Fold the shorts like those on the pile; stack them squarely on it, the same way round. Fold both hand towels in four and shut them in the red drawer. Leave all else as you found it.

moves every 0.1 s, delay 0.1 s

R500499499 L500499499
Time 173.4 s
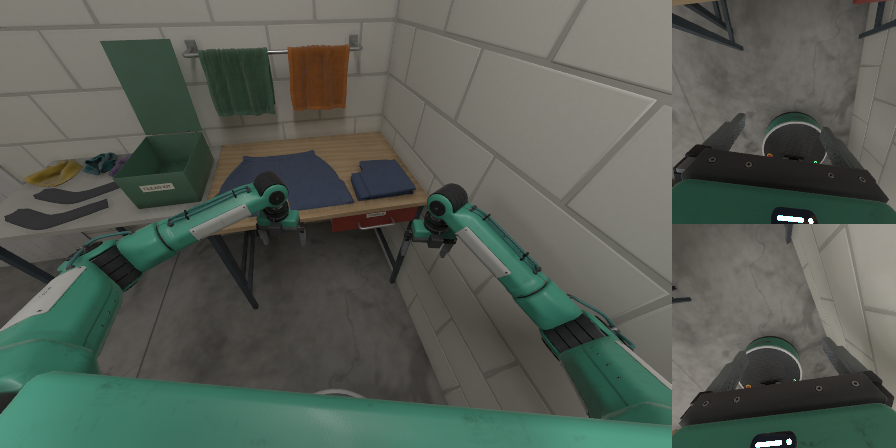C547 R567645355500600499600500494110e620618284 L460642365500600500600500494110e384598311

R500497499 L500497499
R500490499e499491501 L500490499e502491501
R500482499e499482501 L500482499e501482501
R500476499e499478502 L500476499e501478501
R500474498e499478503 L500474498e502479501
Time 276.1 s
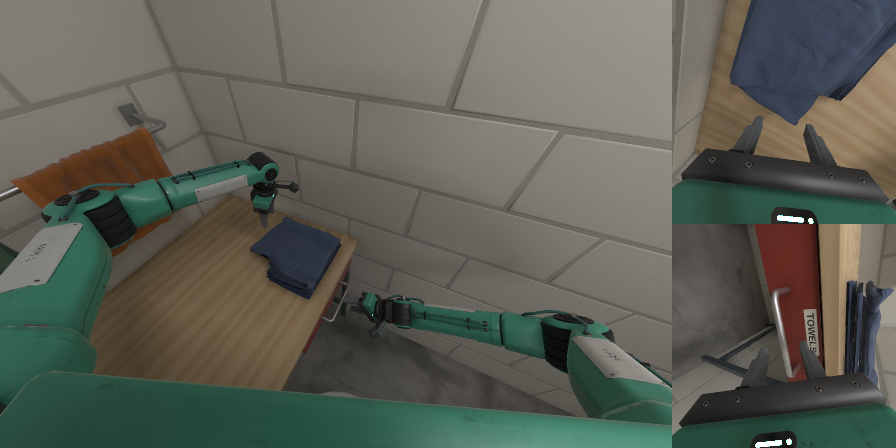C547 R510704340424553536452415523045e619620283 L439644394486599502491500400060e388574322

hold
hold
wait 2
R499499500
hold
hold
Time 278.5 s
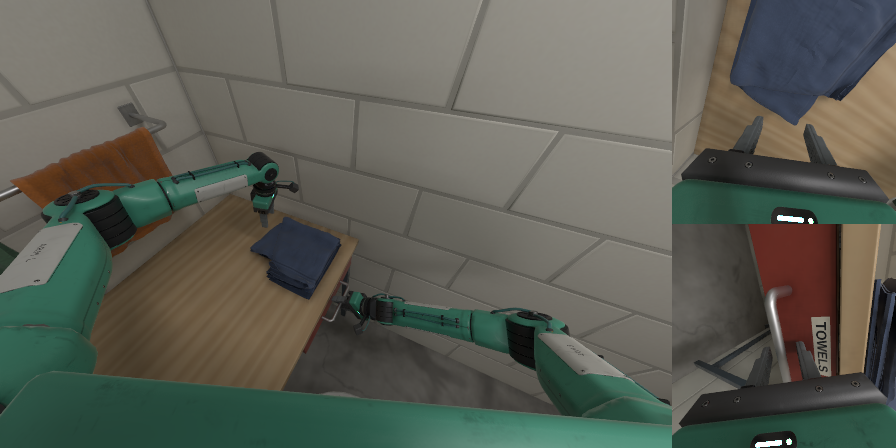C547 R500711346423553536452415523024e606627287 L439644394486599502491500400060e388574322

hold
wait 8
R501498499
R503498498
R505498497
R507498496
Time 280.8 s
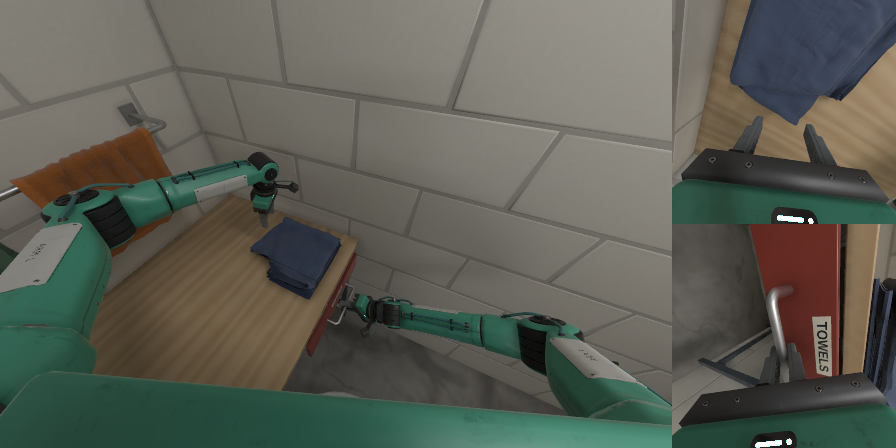C547 R505712343423553537452415522012e611626284 L440644394486599501491500400060e388574322

hold
hold
hold
R505498496
R508498495
R509498494
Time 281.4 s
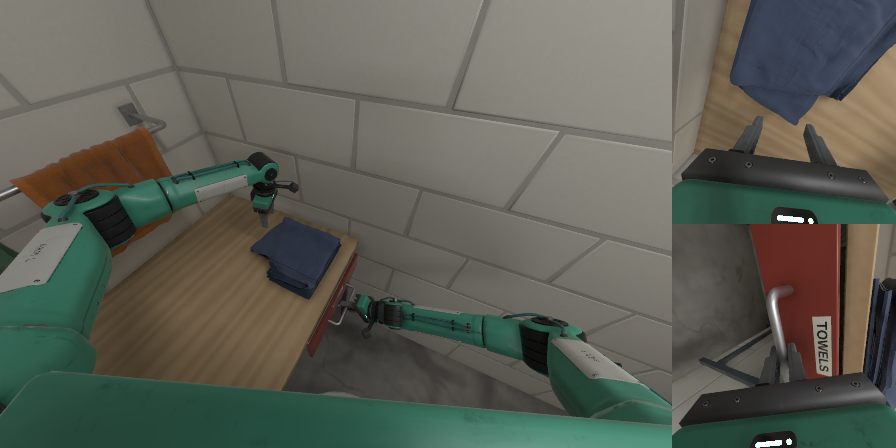C547 R506712342423553537452415522012e612626283 L440645394486599501491500400060e388574322

R509498494
R509498495
R509498495
R509498494
R509498494
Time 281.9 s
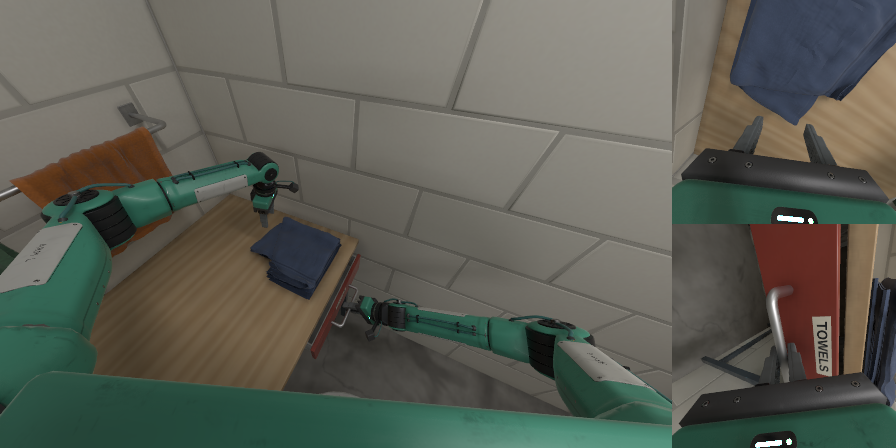C547 R509712341423553537452415522012e615625281 L440644394486599501491500400060e388574322

R508498495
R508498495
R509498494
R510498494
R509498494
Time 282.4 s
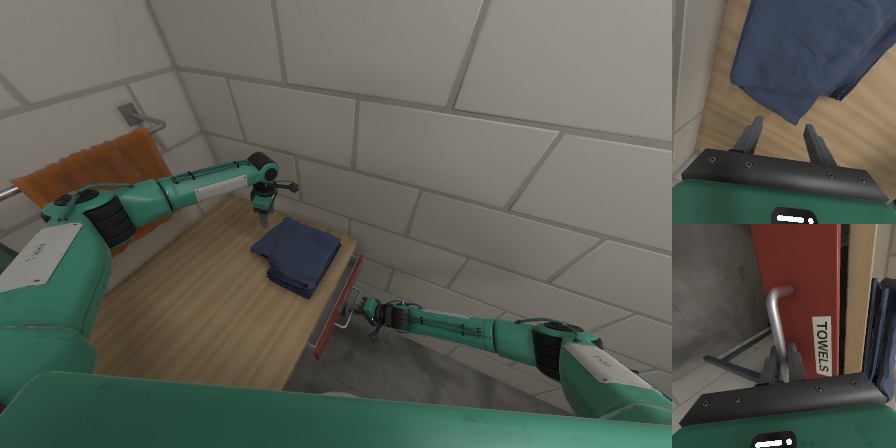C547 R512712340423553537452415522012e617625280 L440644394486599501491500400060e388574322

R508498494
R508498494
R509498494
R509498494
R509498494
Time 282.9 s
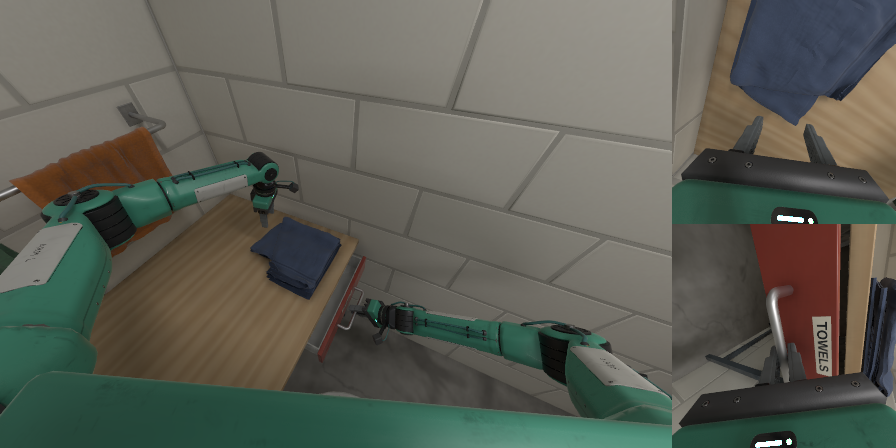C547 R515712338423553537452415522012e618624278 L440645394486599501491500400060e388574322

R508498494
R508498494
R508498494
R509498494
R509498494
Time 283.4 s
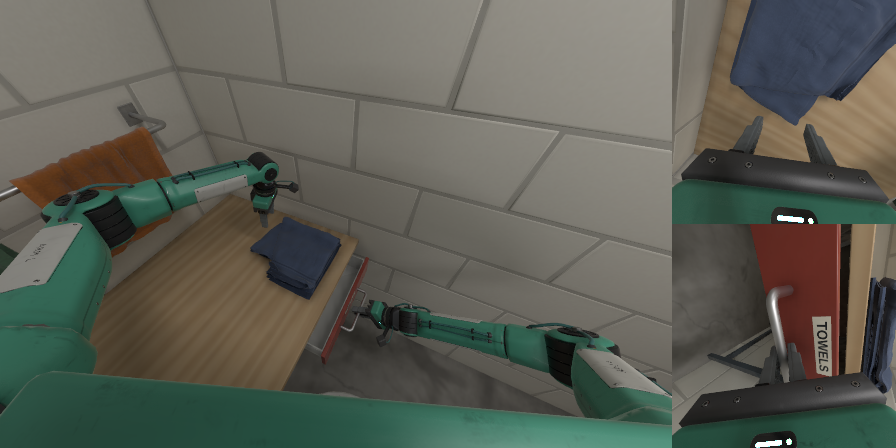C547 R517712337423553537452415522012e620624277 L439644394486599501491500400060e388574322

R509498494
R508498494
R508498494
R508498494
R508498494
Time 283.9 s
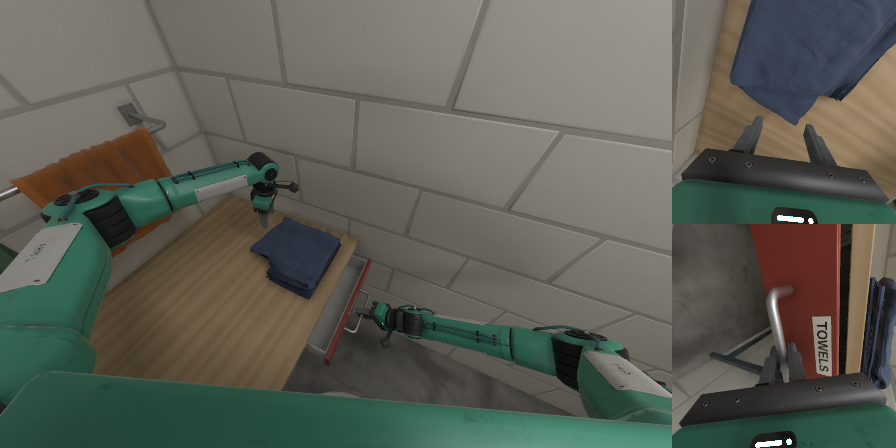C547 R520712336423553537452415522012e623623275 L439645394486599501491500400060e388574322

R509498494
R509498494
R509498494
R508498494
R508498494
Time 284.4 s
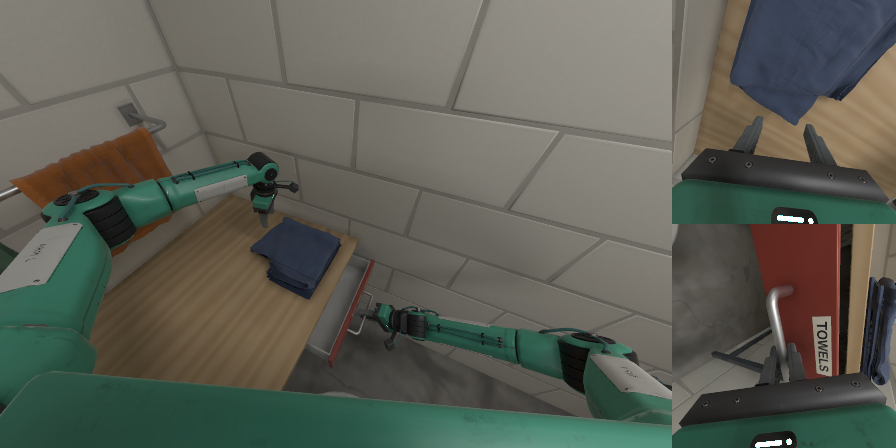C547 R523712335423553537452415522012e624622274 L439644394486599501491500400060e388574322

R508498494
R509498494
R509498493
R509498494
R508498494
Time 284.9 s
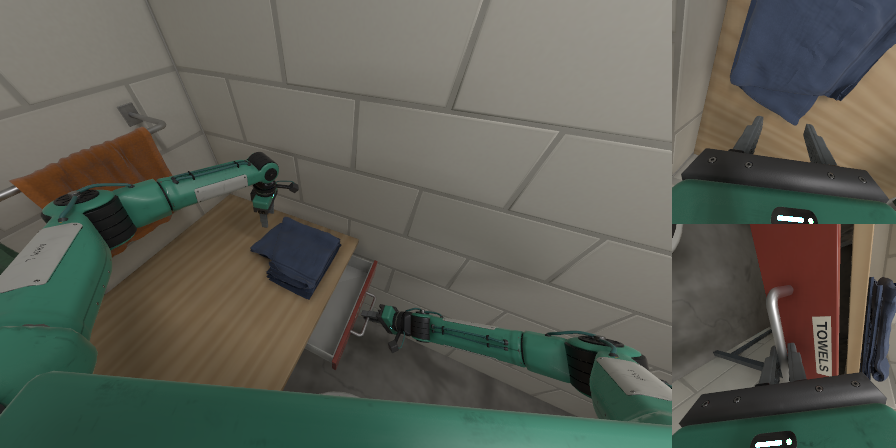C547 R526712333423553537452415522012e626622272 L439644394486599501491500400060e388574322

R508498494
R508498494
R509498494
R509498493
R509498493
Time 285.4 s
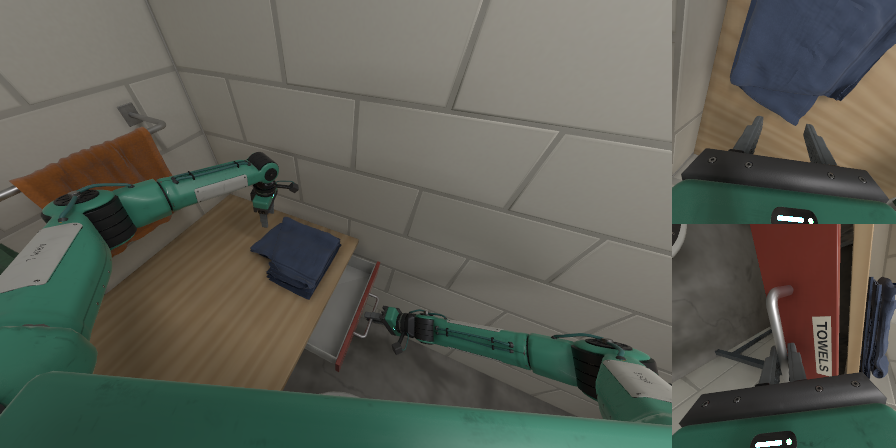C547 R529712332423553537452415522012e628621270 L439644394486599501491500400060e388574322

R508498494
R508498494
R508498494
R508498494
R508498494
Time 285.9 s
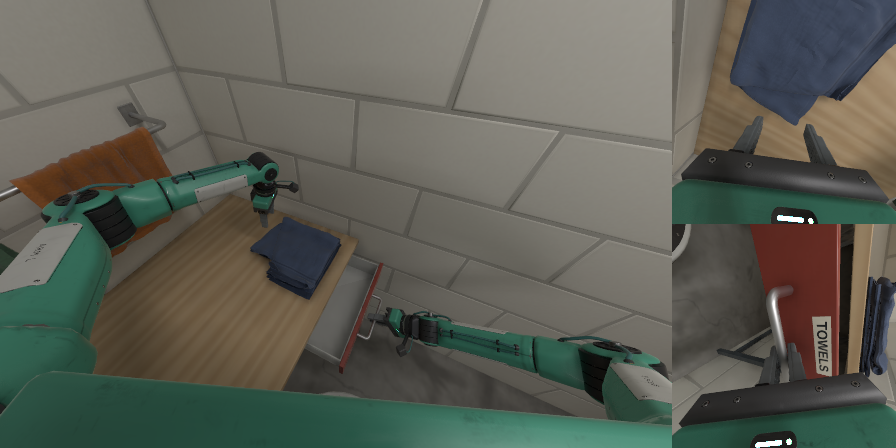C547 R531712331423553537452415522012e630620269 L439644394486599501491500400060e388574322

R508498493
R509498493
R508498493
R508498494
R508498494
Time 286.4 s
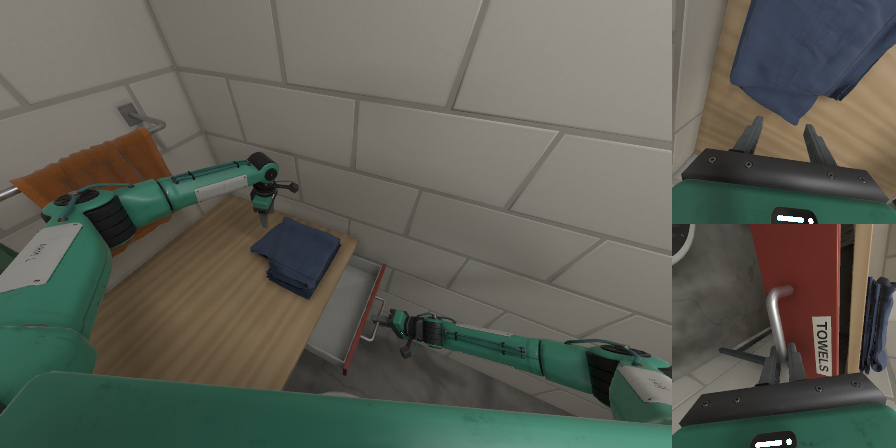C547 R534712329423553537452415522012e631619268 L439644394486599501491500400060e388574322

R508498493
R508498493
R508498493
R508498493
R508498493
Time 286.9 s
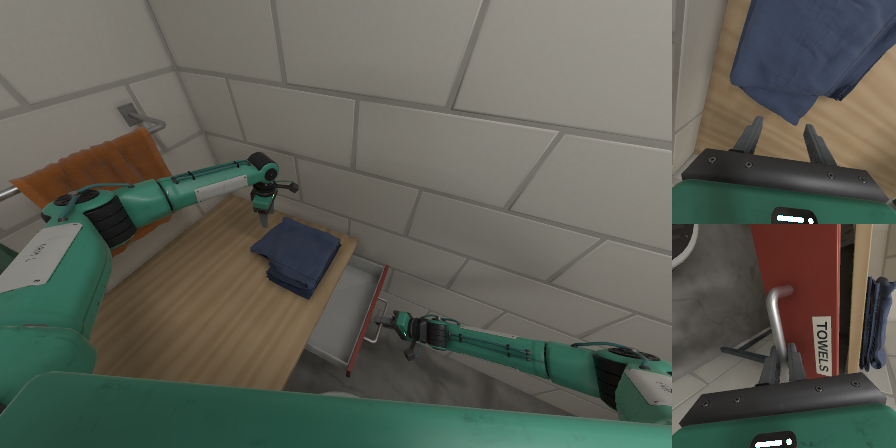C547 R537712328423553537452415522012e633618266 L439644394486599501491500400060e388574322

R508498493
R508498493
R508498493
R508498493
R508498493
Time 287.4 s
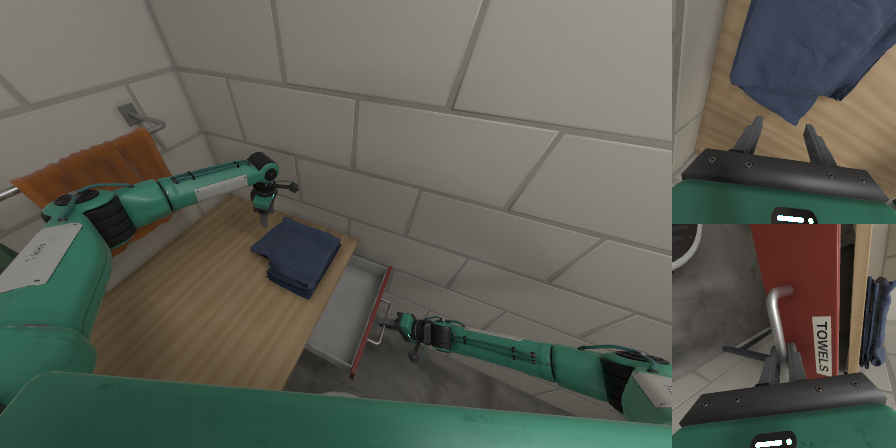C547 R540712327423553537452415522012e635617264 L439644394486599501491500400060e388574322

R508498493
R508498493
R508498493
R508498493
R508498493
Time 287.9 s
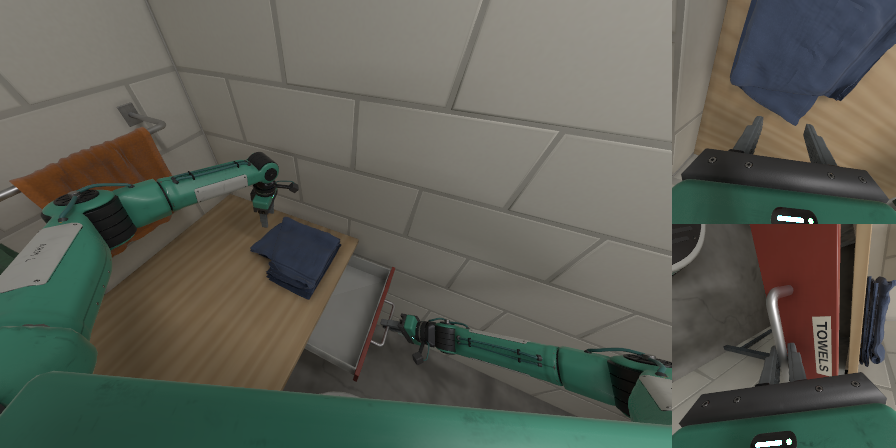C547 R543712325423553537452415522012e636616263 L439644394486599501491500400060e388574322

R508498493
R508498493
R508498493
R508498493
R508498493
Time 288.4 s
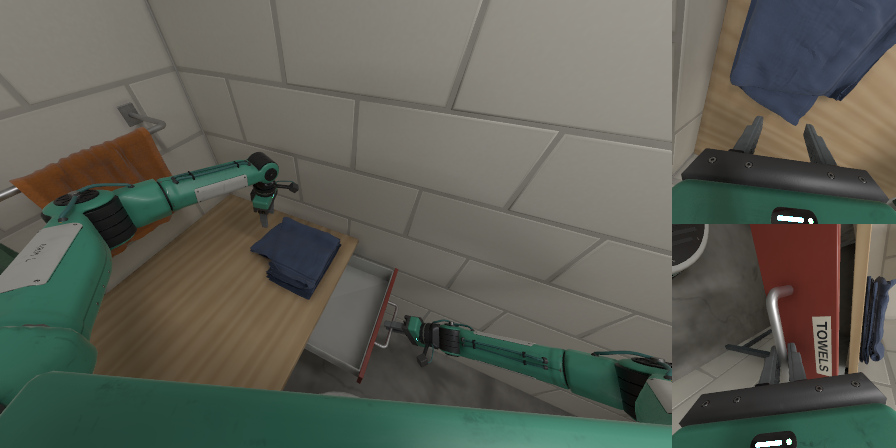C547 R546712324423553537452415522012e638615261 L439644394486599501491500400060e388574322

R507498493
R507498493
R508498493
R508498493
R508498493
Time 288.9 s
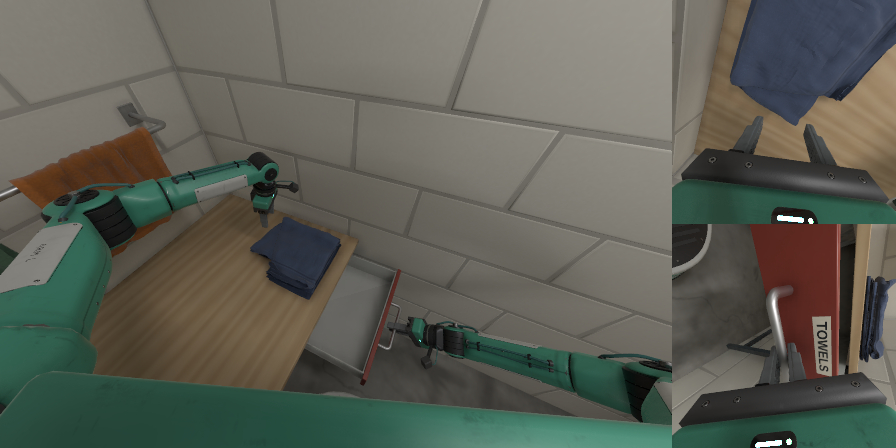C547 R548712323423553537452415522012e639615260 L439644394486599501491500400060e388574322

R508498493
R508498493
R508498493
R508498493
R508498493e504494503
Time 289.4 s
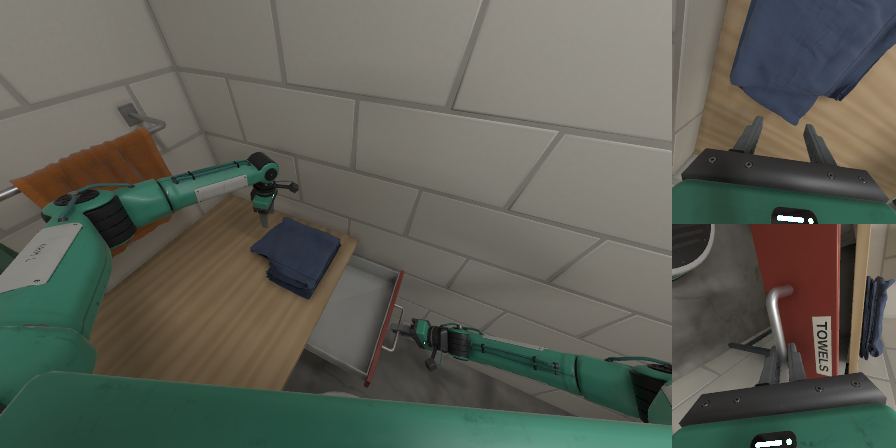C547 R551712321423553537452415522012e640614259 L439644394486599501491500400060e388574322

R508498493e504494503
R508498493e504495500
R508498493e503496499
R508498493e503496499
R508498493e503496498
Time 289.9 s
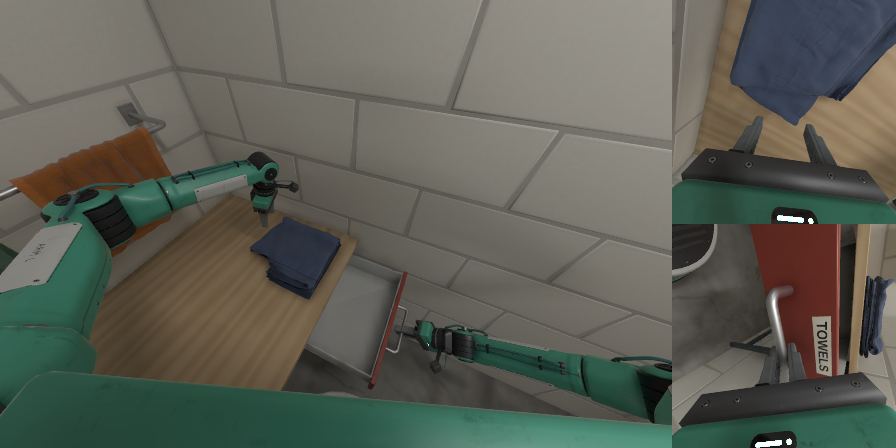C547 R554712320423553537452415522012e641612258 L439644394486599501491500400060e388574322

R508498493e503496498
R507498493e503496498
R508498492e504496498
R508498492e504496498
R508498492e503497499
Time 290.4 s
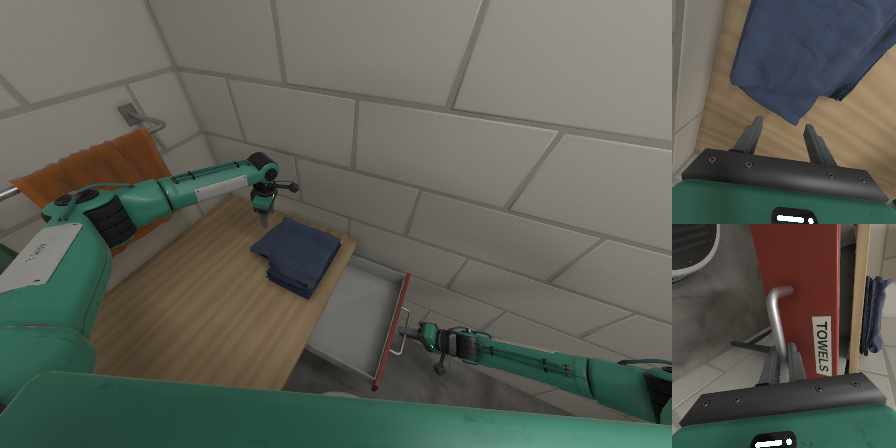C547 R557712319423553537452415522012e642611257 L439644394486599501491500400060e388574322

R507498493e503496498
R508498492e503497498
R508498492e503496498
R508498492e503496498
R507498493e503497498
